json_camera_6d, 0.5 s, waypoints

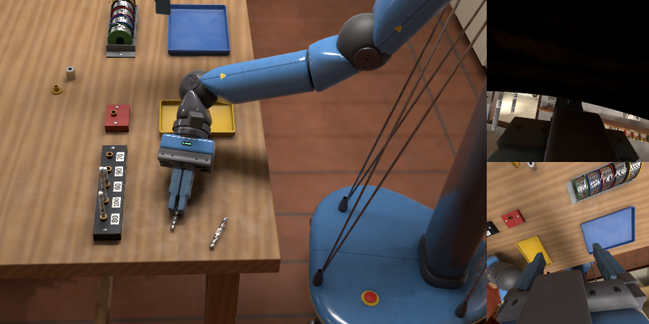R -152 -337 1363, -6 71 71, 9 -70 71, 94. L -116 76 1198, -15 94 -31, 99 14 -5, 6. Camera 925, 6 -71 -71
{"right": {"position": [-0.152, -0.337, 1.363], "rotation": [-0.995, -0.102, 0.019, 0.085, -0.701, 0.708], "gripper": 0.094}, "left": {"position": [-0.116, 0.076, 1.198], "rotation": [0.007, 0.316, 0.949, 0.989, 0.141, -0.054], "gripper": 0.006}}

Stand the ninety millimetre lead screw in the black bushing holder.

{"right": {"position": [-0.152, -0.337, 1.363], "rotation": [-0.995, -0.101, 0.020, 0.086, -0.702, 0.707], "gripper": 0.094}, "left": {"position": [-0.132, 0.051, 1.189], "rotation": [-0.388, 0.114, 0.915, 0.911, 0.199, 0.361], "gripper": 0.000}}
